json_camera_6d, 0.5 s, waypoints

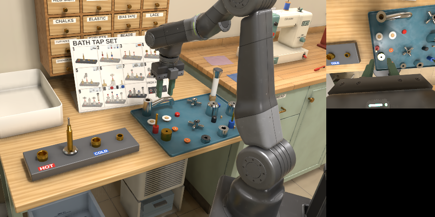R 6 -57 1234, -10 84 53, 85 -20 48, 37. Camera 760, 9 -86 -51
{"arm": {"position": [0.006, -0.057, 1.234], "rotation": [-0.511, -0.502, 0.698, 0.854, -0.200, 0.481], "gripper": 0.037}}

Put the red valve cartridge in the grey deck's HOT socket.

{"arm": {"position": [-0.021, -0.011, 1.261], "rotation": [-0.513, -0.478, 0.713, 0.854, -0.197, 0.482], "gripper": 0.037}}
